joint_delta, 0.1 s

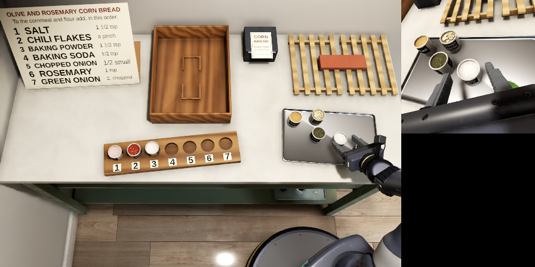R joints 51 34 126 132 37 19, 399 -257 65, 76 -23 -61, -29 -96 0, 62. Torso joints 512. Base. Camera 319 375 1202, 31 -21 -93, -57 -82 0

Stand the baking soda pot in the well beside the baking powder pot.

R486536481534509474500 B500500500
